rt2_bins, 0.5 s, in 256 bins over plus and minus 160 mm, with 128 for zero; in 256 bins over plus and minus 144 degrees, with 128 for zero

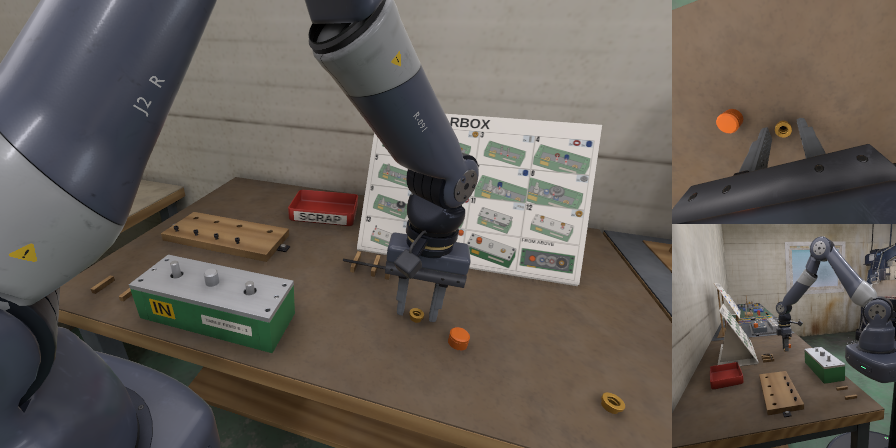R 411 -291 21, 0 0 -100, -1 100 0, 39. Base. Camera -19 -273 394, 85 24 -48, 28 -96 2

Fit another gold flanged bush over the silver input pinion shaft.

0 128 129 128 128 128 128 255 128 128 128
